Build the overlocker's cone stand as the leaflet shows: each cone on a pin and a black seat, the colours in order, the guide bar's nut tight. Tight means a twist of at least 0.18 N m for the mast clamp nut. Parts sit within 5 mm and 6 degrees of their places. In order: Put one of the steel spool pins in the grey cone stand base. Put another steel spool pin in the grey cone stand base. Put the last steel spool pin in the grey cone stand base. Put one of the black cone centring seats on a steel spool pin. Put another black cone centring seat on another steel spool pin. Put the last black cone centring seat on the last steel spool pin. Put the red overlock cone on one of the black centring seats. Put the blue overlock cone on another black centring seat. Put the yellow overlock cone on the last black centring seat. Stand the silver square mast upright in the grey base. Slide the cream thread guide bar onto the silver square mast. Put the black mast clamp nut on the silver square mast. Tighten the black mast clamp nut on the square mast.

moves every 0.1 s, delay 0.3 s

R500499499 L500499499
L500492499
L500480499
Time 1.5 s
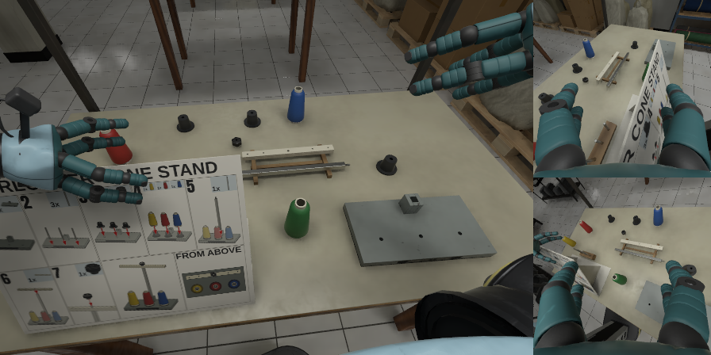C551 R554544328442568545580537548112t519434631i519566631m481566631r481434631e616569270 L444573320576550542547503412112t519566631i519434631m481434631r481566631e387590236

L497464496500499500500
L492448491500498500500t500499500i500501500m500501500r500499500
L483442481500496500500t500488500i500512500m500512500r500488500
L473444470501493499500
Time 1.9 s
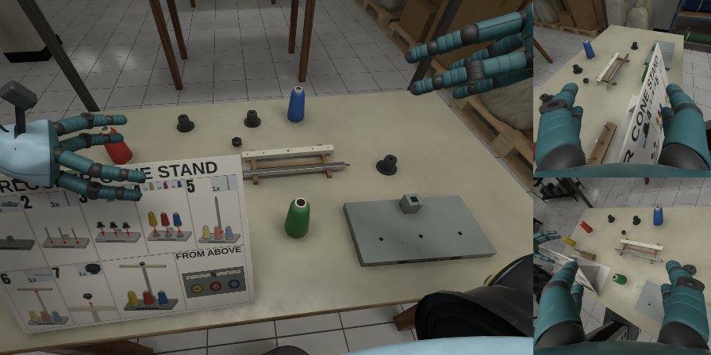C551 R554544328442568545580537548112t519434631i519566631m481566631r481434631e617568270 L444569320575550542548503412112t519566631i519434631m481434631r481566631e387588238

L465451461501491499500t500489500i500511500m500511500r500489500
L459459456501490499500t500489500i500511500m500511500r500489500
L462467458500491500500t500489500i500511500m500511500r500489500
L468475465500492500500t500489500i500511500m500511500r500489500
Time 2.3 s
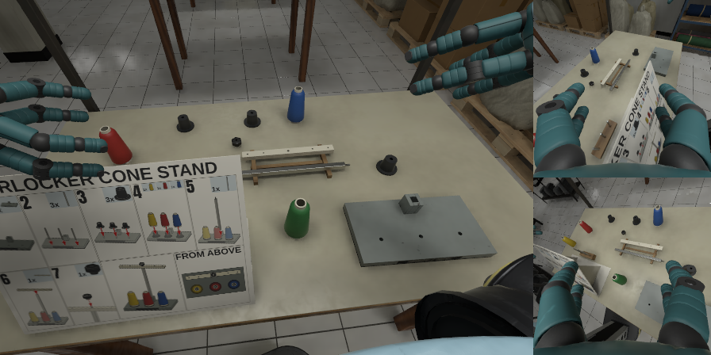C551 R555544328442568545580537548112t519434631i519566631m481566631r481434631e616568269 L437551312573550548553503415093t519554631i519445631m481445631r481555631e382580237

L479483475t500500499i500504500m500504500r500496500
R500500499 L488491486t500491500i500514500m500514500r500486500
Lt500496500i500504500m500504500r500496500
Li500503499m500503499r500497499
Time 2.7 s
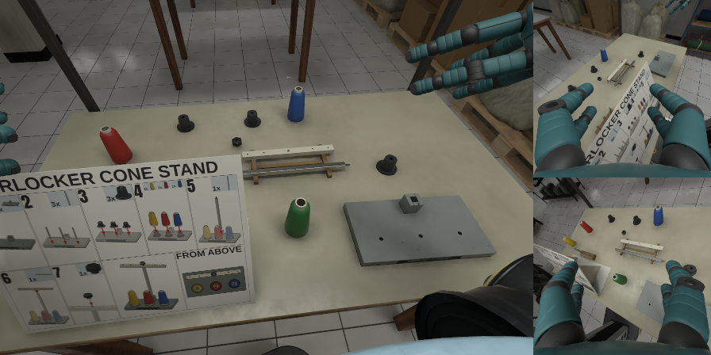C551 R554544328442568545580537548112t519434631i519566631m481566631r481434631e617568270 L426542302568549555561503421071t519543631i519456631m481456631r481544631e377576227

hold
hold
hold
hold
L500499498
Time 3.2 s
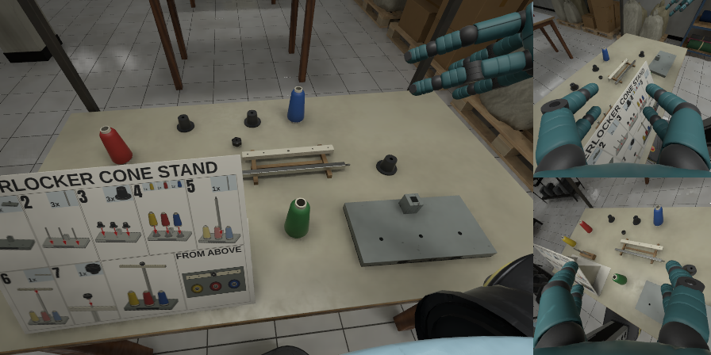C551 R554544328442568545580537548112t519434631i519566631m481566631r481434631e617568270 L425541300568549555561503421062t519539631i519461631m481461631r481539631e377576226

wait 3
R500499499 L500499498
R500494499e500495500 L500495498e501497502
R500486499e500487500 L500487499e501489502
R500477499e500477501 L500477499e501479503
R500469498e500470502 L500468499e500471503
R500466498e500467502 L500465498e499468503
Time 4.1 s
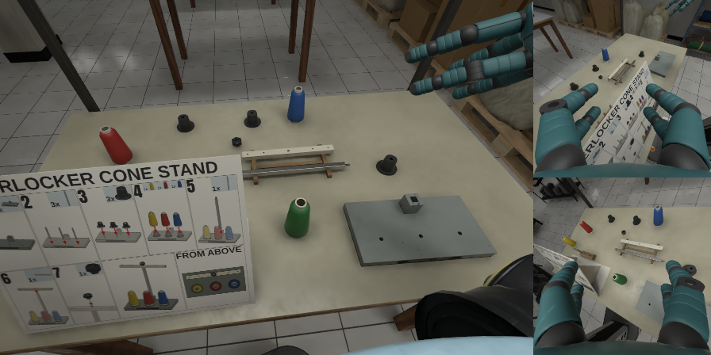C551 R554544328442568545580537548112t519434631i519566631m481566631r481434631e617568270 L425541300568549555561503421062t519539631i519461631m481461631r481539631e377575227

R500466498e500468502 L500466499e499468502
R500468499e500469501 L500468499e500470501
R500469499e500469501 L500469499e500470500
R500472499e500472499 L500472499e501472499
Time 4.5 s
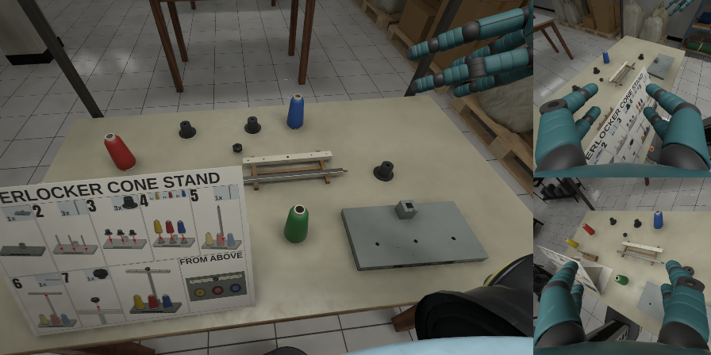C551 R554542328442568545580537548112t519434631i519566631m481566631r481434631e617567271 L425540300568549555561503421062t519539631i519461631m481461631r481539631e377575228

R500479499e500477496 L500479498e501478496
hold
hold
hold
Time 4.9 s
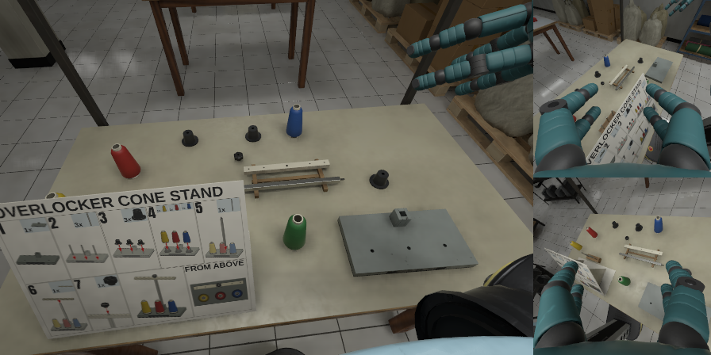C551 R554542328442568545580537548112t519434631i519566631m481566631r481434631e617567270 L425540300568549555561503421062t519539631i519461631m481461631r481539631e377574227

hold
hold
B505501496
B516504487
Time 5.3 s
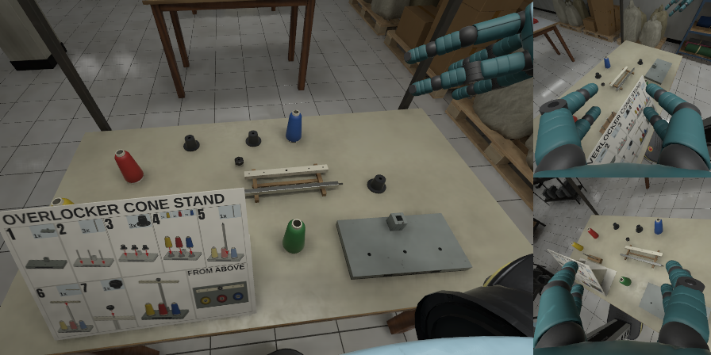C551 R554544328442568545580537548112t519434631i519566631m481566631r481434631e617568270 L424541300568549555561503421062t519539631i519461631m481461631r481539631e377576227

B530508475
B542511466
B550512460
B554512457
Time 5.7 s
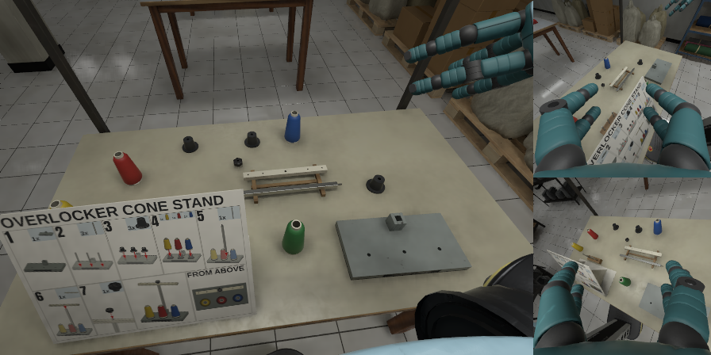C551 R554543328442567545580537548112t519434631i519566631m481566631r481434631e615568272 L424540300567549555561504421062t519539631i519461631m481461631r481539631e375576232

B553512457
B548511460
B539509467
L503498496 B527507477
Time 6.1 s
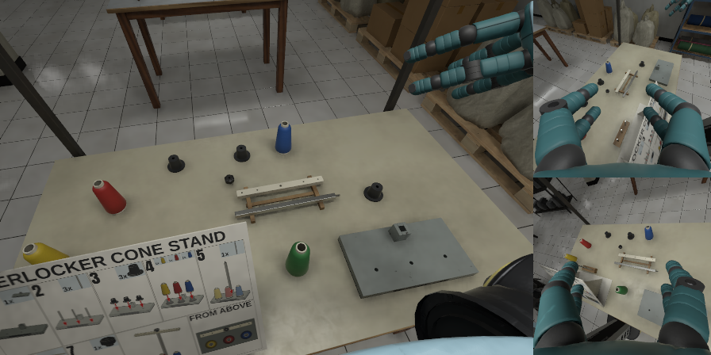C551 R554544328442568545580537548112t519434631i519566631m481566631r481434631e617568270 L425541300568549555561503421062t519539631i519461631m481461631r481539631e377576230

B513503489
hold
hold
hold
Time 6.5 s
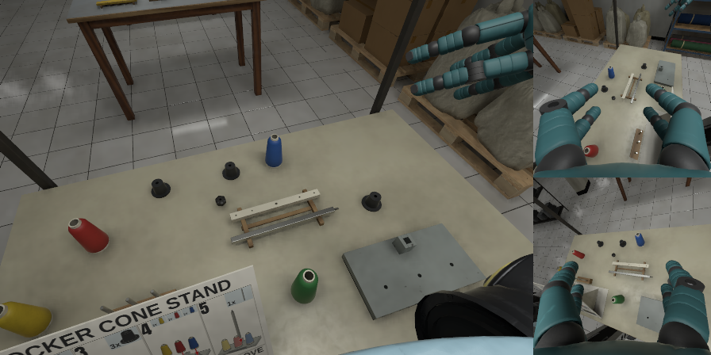C551 R555544327442568545580537548112t519434631i519566631m481566631r481434631e617568268 L425541299568549554561503421062t519539631i519461631m481461631r481539631e378576225

hold
hold
hold
hold
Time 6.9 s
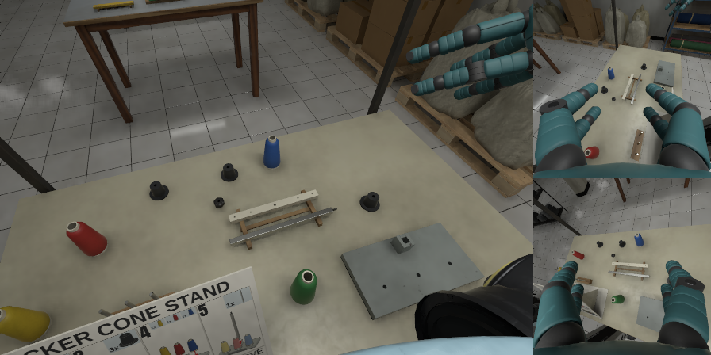C551 R554544328442567545580537548112t519434631i519566631m481566631r481434631e616568271 L425541300568549555561504421062t519539631i519461631m481461631r481539631e377576228

hold
R501499497
hold
hold
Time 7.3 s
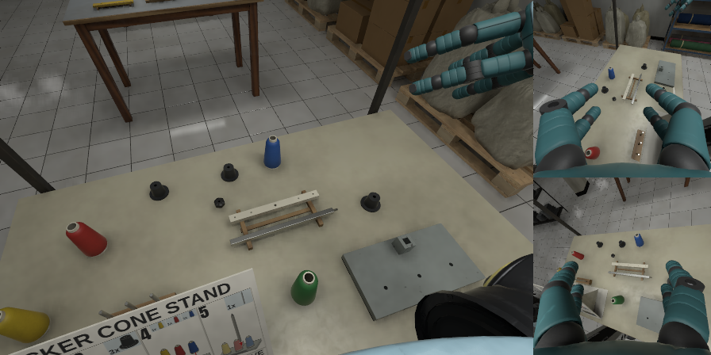C551 R554544328442568545580537548112t519434631i519566631m481566631r481434631e617568269 L425541300568549555561503421062t519539631i519461631m481461631r481539631e377576227

hold
hold
hold
R498500497499499501500
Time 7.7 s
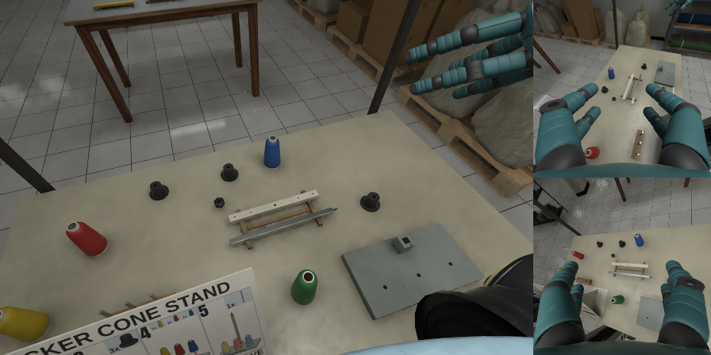C551 R554544328442568545580537548112t519434631i519566631m481566631r481434631e617568270 L425541300568549555561503421062t519539631i519461631m481461631r481539631e377576227

R493501496496498503500
R486503493493496507500
R478504489488493510500e498503506
R472504485484491514500e496504509
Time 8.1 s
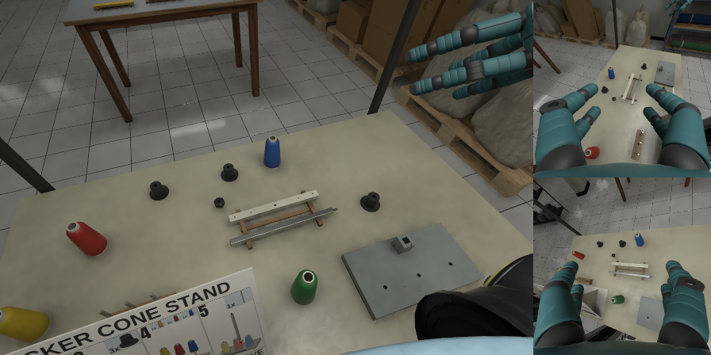C551 R554544327441568544579538548112t519434631i519566631m481566631r481434631e617568270 L425541300568549555561503421062t519539631i519461631m481461631r481539631e377576227

R466503480479488517500e495504512
R461501475473487519500e496504512
R458497469467485521500e495504514
R458492464461483523500e494505515
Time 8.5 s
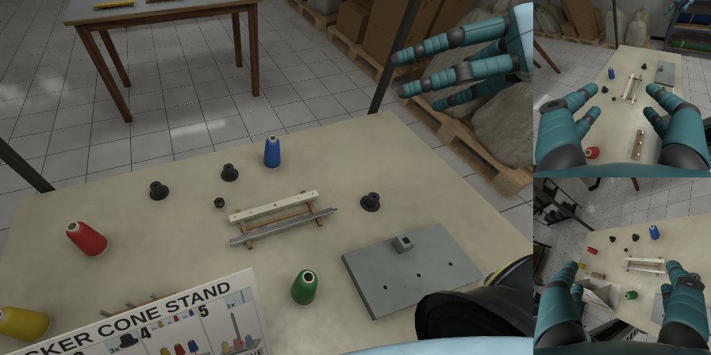C551 R546545323429565528569555547112t519434631i519566631m481566631r481434631e616569272 L425541300568549555561503421062t519539631i519461631m481461631r481539631e377576227

R459485461454482523500e493505517
R462478460448481523500e492504518
R467470462441480521500e491504519
R473463467435479519500e491506518
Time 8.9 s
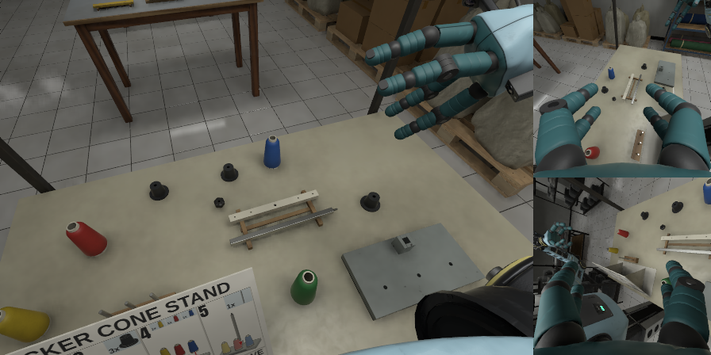C551 R532543312414550492546584530112t519434631i519566631m481566631r481434631e614570276 L425541300568549555561503421062t519539631i519461631m481461631r481539631e377576227

R479457476430477516500e490504520
R484454488425476512500e489504520
R487454502421474507500e489502520
R488459517418472502500
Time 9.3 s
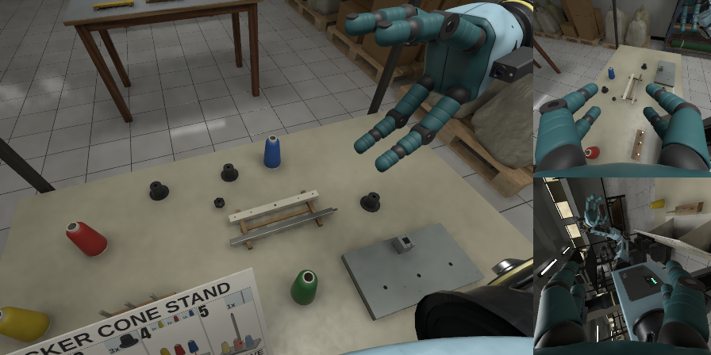C551 R521530300415505448525591468112t519434631i519566631m481566631r481434631e612571282 L425541300568549555561503421062t519539631i519461631m481461631r481539631e377576227

R488468531417469497500e490499518
R485478545416468495500e491499516
R481485558418468494500e491497517
R477492568420470494500e489495519
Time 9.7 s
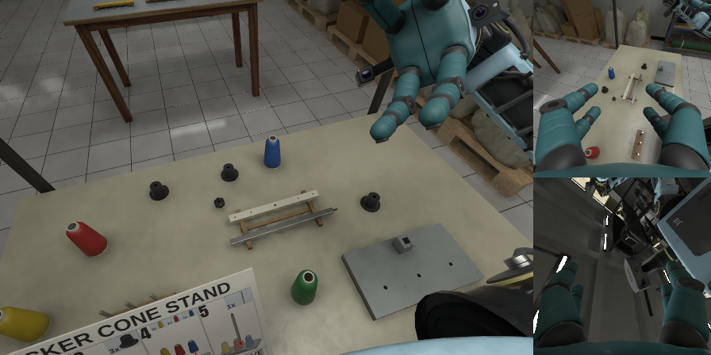C551 R518518303431458441538548421112t519434631i519566631m481566631r481434631e609571288 L425541300568549555561503421062t519539631i519461631m481461631r481539631e377576227

R471499574423472494500e487493521
R465510576426473492500e487491521
R459523573428474491500e488488520
R456537568431475490500e489485519
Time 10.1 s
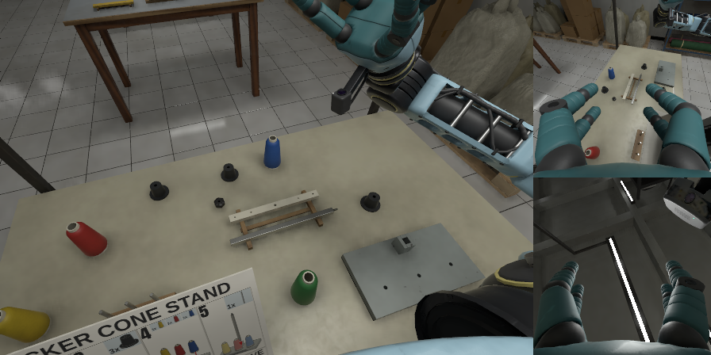C551 R512513323443423473567475430112t519434631i519566631m481566631r481434631e605570294 L425541300568549555561503421062t519539631i519461631m481461631r481539631e377576226

R455549561433476489500e489483518
R458558554436479489500e491483515
R462564546439481488500e492481513
R468568538443484489500e494480511
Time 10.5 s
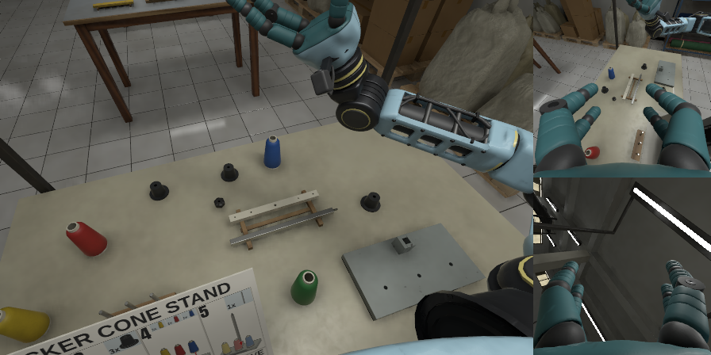C551 R499521346437424516575435487112t519434631i519566631m481566631r481434631e601567301 L425541300568549555561503421062t519539631i519461631m481461631r481539631e377576226

R474569530446487489500e495481509
R481567523451490490500e495481508
R488562518456493491500e497480506
R494556514461495492500e497481505
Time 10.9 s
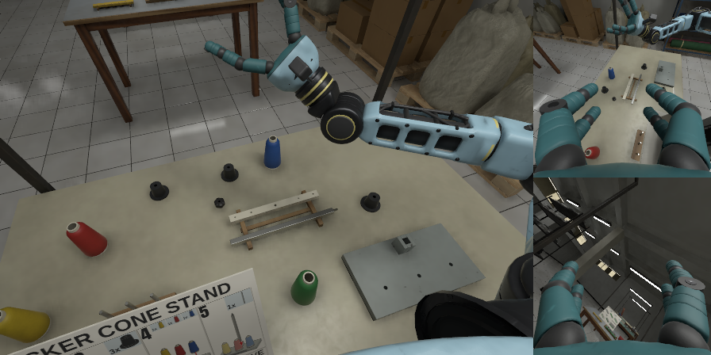C551 R488542361424450542565438543112t519434631i519566631m481566631r481434631e598561305 L425541300568549555561503421062t519539631i519461631m481461631r481539631e377576226

R498549511466497494500e499485503
R501541508471498495500e498487503
R502532505477499496500e499489502
R503524503483500497500
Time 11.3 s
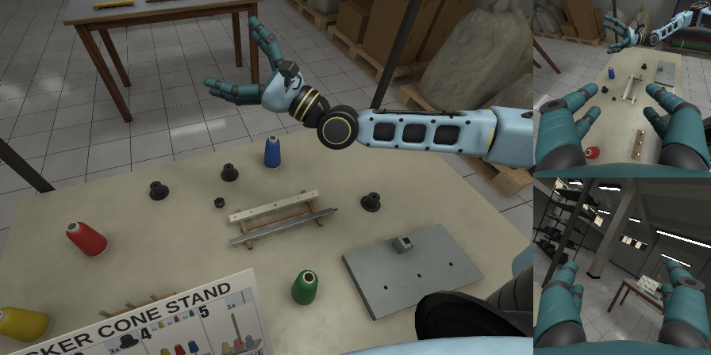C551 R484563367418481553556461573112t519434631i519566631m481566631r481434631e598556307 L425541300568549555561503421062t519539631i519461631m481461631r481539631e377576226

R502515501
R502508500494500498500
hold
hold
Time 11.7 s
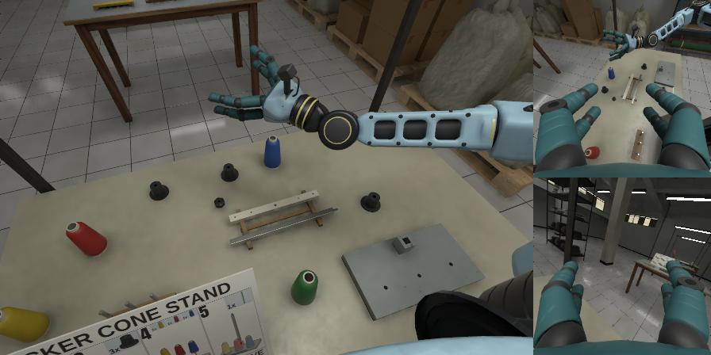C551 R485571368417492555555473579112t519434631i519566631m481566631r481434631e597553307 L425541300568549555561503421062t519539631i519461631m481461631r481539631e377576226

hold
hold
hold
hold
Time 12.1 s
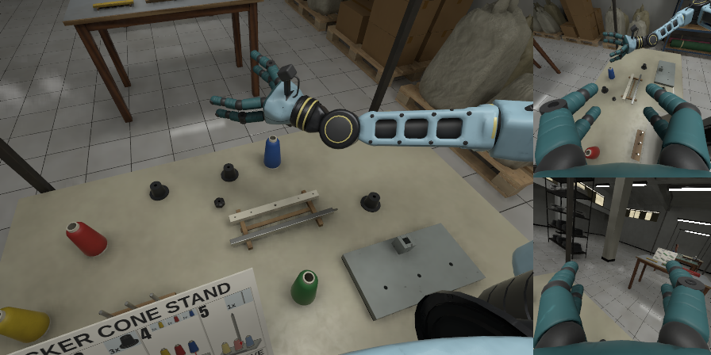C551 R485572368417495555555474580112t519434631i519566631m481566631r481434631e597553307 L425541300568549555561503421062t519539631i519461631m481461631r481539631e377576226

R501498498
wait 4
R501505489500497498500t500512500i500488500m500488500r500512500
R501512479499494495500
R502520465497489490500t500511500i500489500m500489500r500511500
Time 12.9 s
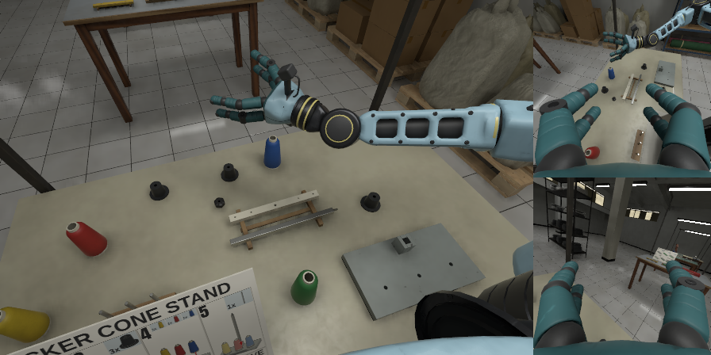C551 R485571368417495555555474580112t519434631i519566631m481566631r481434631e598553307 L425541300568549555561503421062t519539631i519461631m481461631r481539631e377576226

R503526454496485487500t500510499i500490499m500490499r500510499
R504530447495483484500t500511500i500489500m500489500r500511500
R503532443495481484500t500511500i500489500m500489500r500511500
R501531446495482484500t500512500i500488500m500488500r500512500e510499488 Le499500501
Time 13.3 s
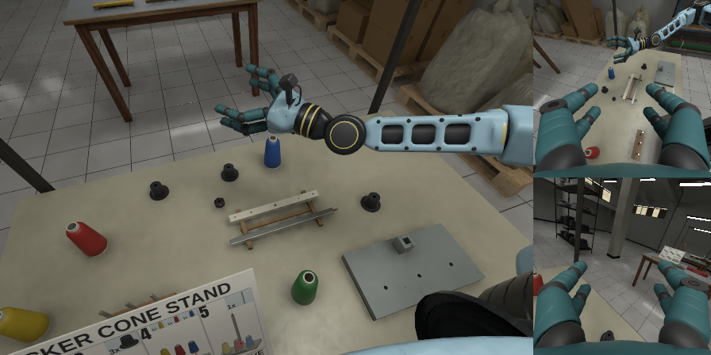C551 R485577359412503547545472585088t519448631i519553631m481553631r481447631e601553303 L425541300568549555561503421062t519539631i519461631m481461631r481539631e377576226

R499530450496483485500t500512500i500489500m500489500r500511500e503487497 Le499500501
R495529452496483485500t500512500i500489500m500489500r500511500e494472507 Le500500500
R492530451495482484500t500512500i500488500m500488500r500512500e483460516
R489533450494481483500t500512500i500488500m500488500r500512500
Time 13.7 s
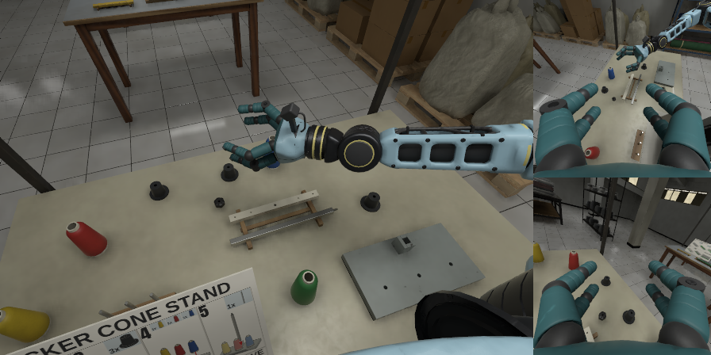C551 R486587343407520530524471593060t519463631i519539631m481539631r481461631e605553299 L425541300568549555561503421062t519539631i519461631m481461631r481539631e377576226

R485535450494481481500t500511500i500488500m500488500r500512500
R481536451495480481500t500506500i500493500m500493500r500507500
R475536452495480481500t500503500i500494500m500494500r500506500
R470536454495480482500t500503499i500496499m500496499r500504499
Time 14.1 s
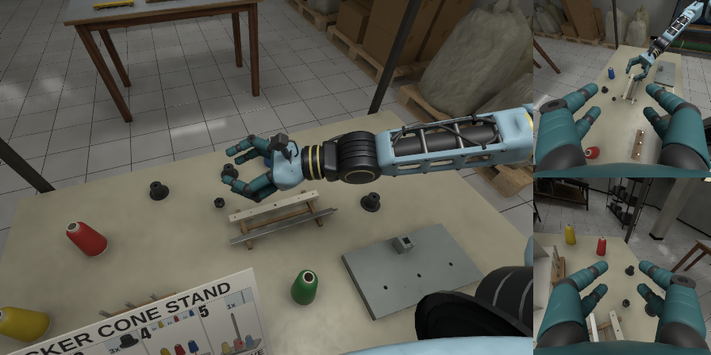C551 R482597327407536510501474597032t519478631i519526632m481526632r481474632e599542304 L425541300568549555561503421062t519539631i519461631m481461631r481539631e377576226

R465536456495481482500t500506498i500491497m500491497r500509497
R462535457495481482500t500500499i500498500m500498500r500502500
R460534457495481482500t500498501e392471513
R459534457495481483500t500497501r500498501e390477502
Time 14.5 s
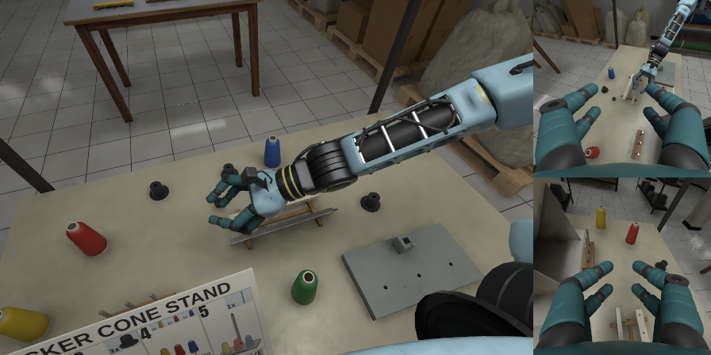C551 R472610311418556486473483595018t519484630i519518630m481518630r481482630e579532315 L425541300568549555561503421062t519539631i519461631m481461631r481539631e377576226

R459535458495482484500e393488492
R462534462496485487500e408500487
R468530470497490491500e434511490
R478523479e460515494
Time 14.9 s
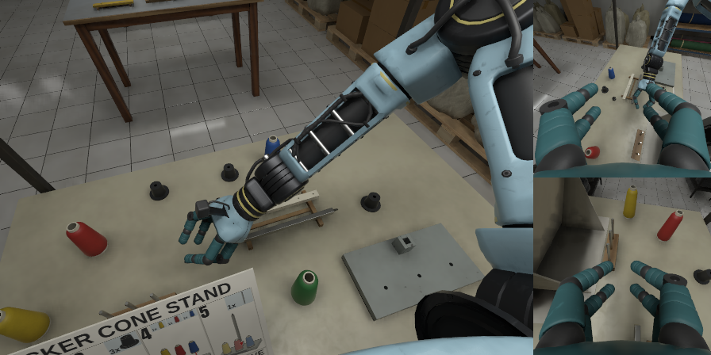C551 R461620299432567470454494589022t519481631i519519631m481519631r481481631e547524318 L425541300568549555561503421062t519539631i519461631m481461631r481539631e378576226

R488513488e480512498
Re492507500
hold
hold
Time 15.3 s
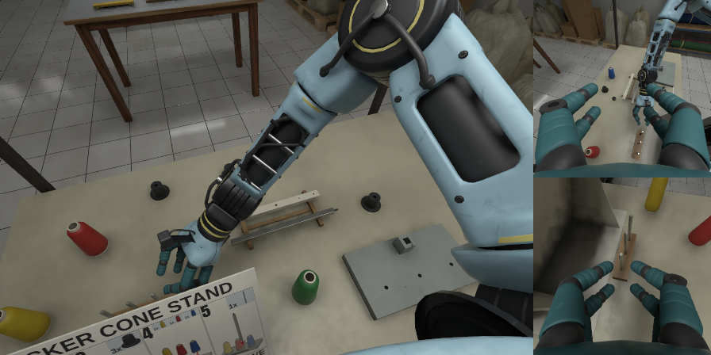C551 R453629292441571462446501584022t519481631i519519631m481519631r481481631e530527316 L425541300568549555561503421062t519539631i519461631m481461631r481539631e378575226

hold
hold
hold
hold
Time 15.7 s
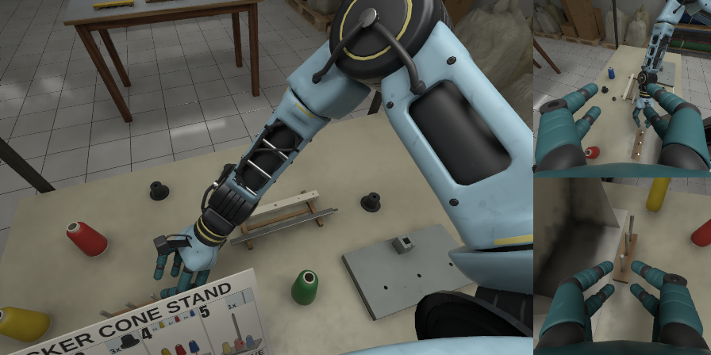C551 R452629291441571462446500584022t519481631i519519631m481519631r481481631e529528316 L425541300568549555561503421062t519539631i519461631m481461631r481539631e378576226

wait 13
R502500500
hold
hold
hold
R498506498501499500500
R494512495
R491517492
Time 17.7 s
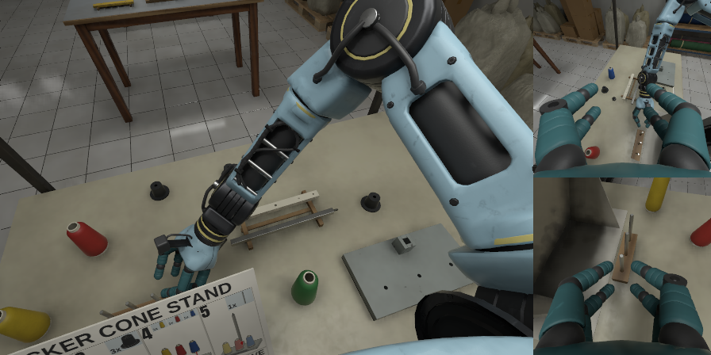C551 R452630291440571462447500585022t519481631i519519631m481519631r481481631e529528316 L425541300568549555561503421062t519539631i519461631m481461631r481539631e378576226

R490519491
R490518492
R492516493
R495511495
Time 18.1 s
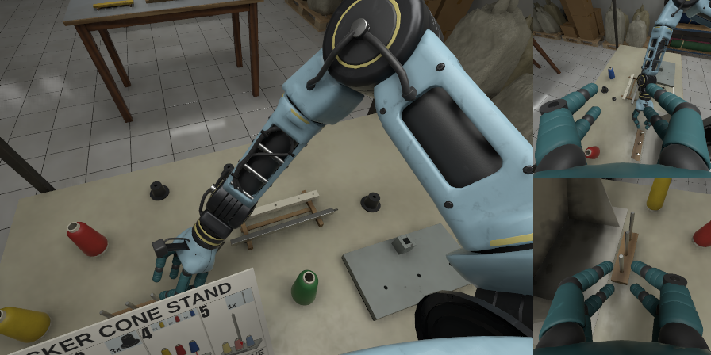C551 R450634290441571462446500584022t519481631i519519631m481519631r481481631e527533317 L425541300568549555561503421062t519539631i519461631m481461631r481539631e378576226

hold
hold
Rt500505500i500494500m500495500r500505500
hold
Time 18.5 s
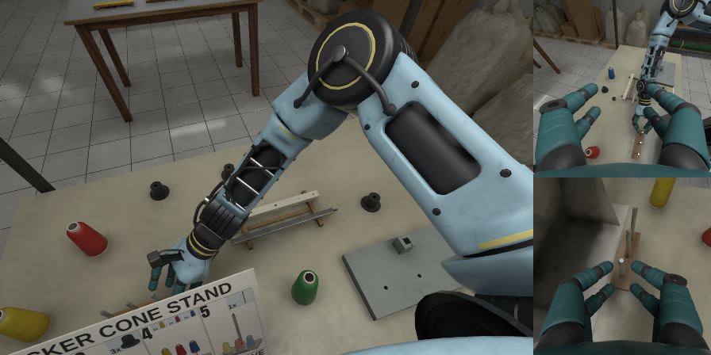C551 R447638288441571462446500584022t519481631i519519631m481519631r481481631e525537317 L425541300568549555561503421062t519539631i519461631m481461631r481539631e378576226

Rt500505500m500494500r500505500
Rt500505500i500494500m500494500r500505500
Rt500505500i500494500m500494500r500505500
Rt500505500i500494500m500494500r500505500
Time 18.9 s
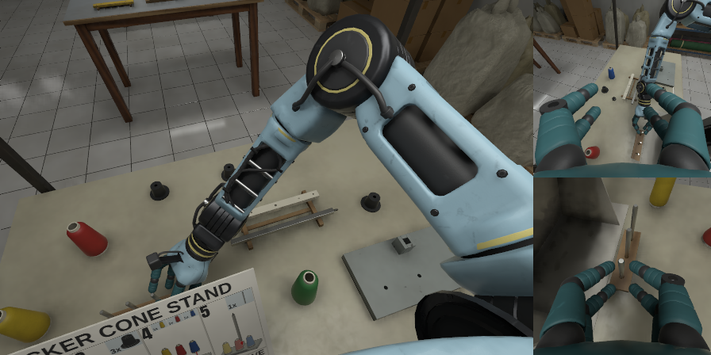C551 R447638288441571462446500584014t519485631i519515631m481516631r481485631e525538317 L425541300568549555561503421062t519539631i519461631m481461631r481539631e378576226

Rt500503500i500497500m500494500r500505500
Rt500499500i500499499m500494500r500505500
Rr500505500
R501500499t500504498i500493497m500496498r500503498
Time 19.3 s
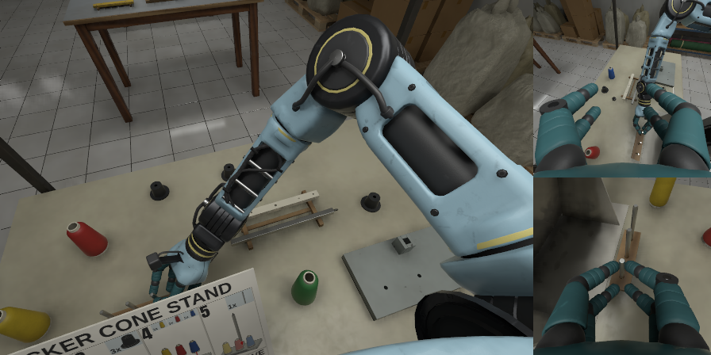C551 R447638288441571462446500584005t519490631i519511632m481509631r481490631e525538317 L425541300568549555561503421062t519539631i519461631m481461631r481539631e378576226

Rt500509496i500488495m500491494r500509495
Rt500513495i500483492m500485491r500514492
Ri500482492m500485492r500515492
Rr500514493
hold
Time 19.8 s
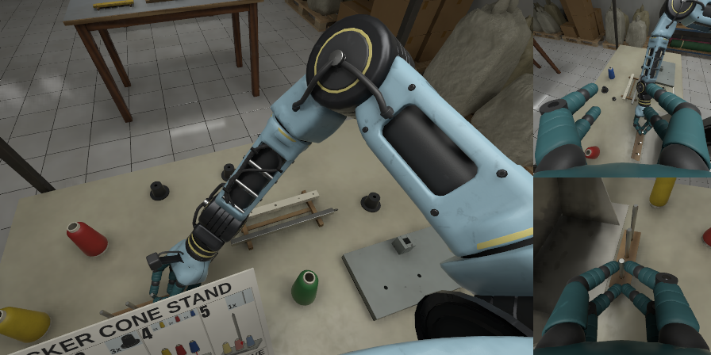C551 R447639288441571462446500584003t519491631i519510631m481505630r481493630e525538317 L425541300568549555561503421062t519539631i519461631m481461631r481539631e378576226

hold
R501492499
R501483499
R501476500
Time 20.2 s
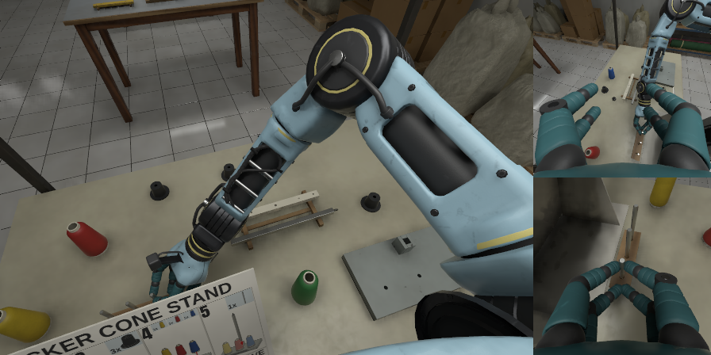C551 R447638288441571462446500584002t519491631i519509631m481505630r481494630e525538317 L425541300568549555561503421062t519539631i519461631m481461631r481539631e378576226

R502472501500501500500
R505472508500506500500
R509472518500511500500
R513473528500517500500
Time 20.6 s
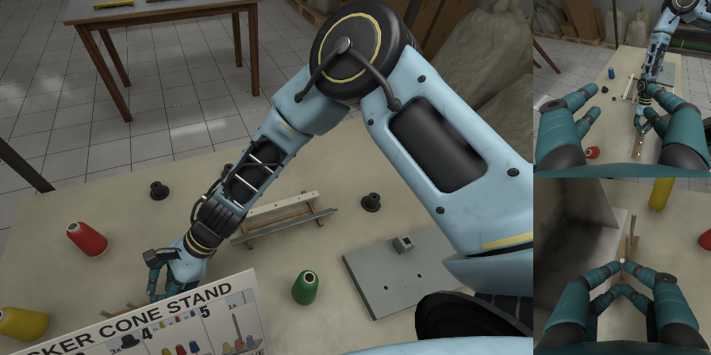C551 R447631288441571463446499584002t519491631i519509631m481505630r481494630e525532316 L425541300568549555561503421062t519539631i519461631m481461631r481539631e378576226

R516475535500522500500
R517476538499525500500
R517477540499526500500
R517477540500526500500
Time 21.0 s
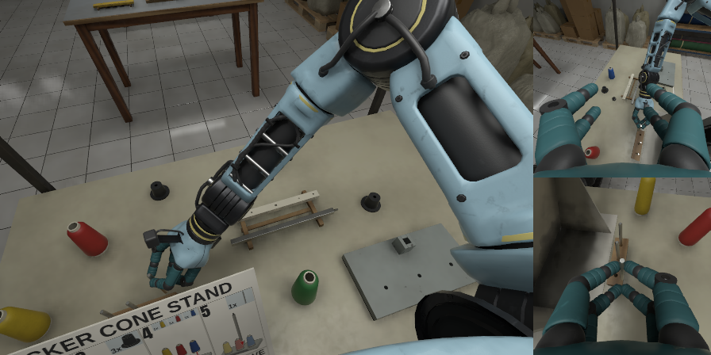C551 R450624296436571472460499591002t519491631i519509631m481505630r481494630e535527317 L425541300568549555561503421062t519539631i519461631m481461631r481539631e378576226

R517478540500526500500e553517507
R520478538500526500500e551517503
R525479535500526501500e548517499
R532480528500525501500e552520496
